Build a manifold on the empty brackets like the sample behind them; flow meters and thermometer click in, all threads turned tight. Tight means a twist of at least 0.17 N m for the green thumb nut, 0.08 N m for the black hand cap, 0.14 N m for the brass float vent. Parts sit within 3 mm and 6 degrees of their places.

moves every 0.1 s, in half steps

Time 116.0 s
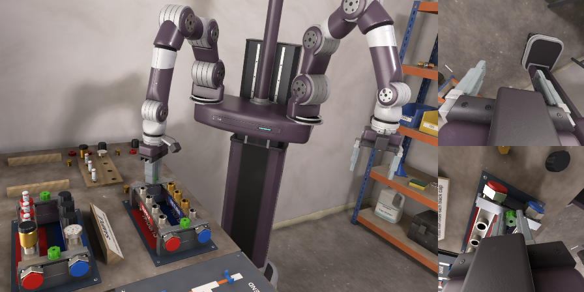C521 R462628493500600500550500587022e473506515 L625595470500600500407500535094e602482507

R498500502498612500500
R498498502498610500500
R498498502498610500500
R498498502498610500500
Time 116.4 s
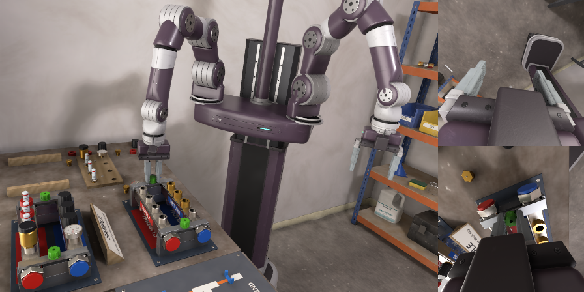C521 R462628493500600500598500521022e473506515 L625595470500600500407500535094e602482507

R498498504498604500500
R498498504498564500500
R498498504500522500500
hold
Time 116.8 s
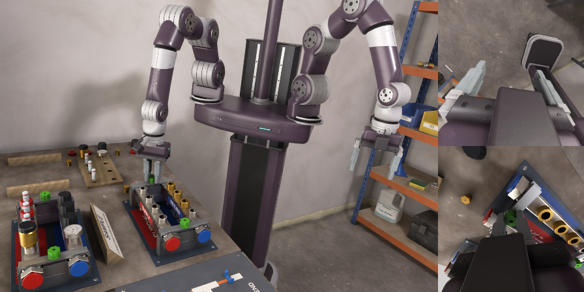C521 R462628493500600500598500481022e473506515 L625595470500600500406500535094e602482507

hold
R498498504500498500510
hold
hold
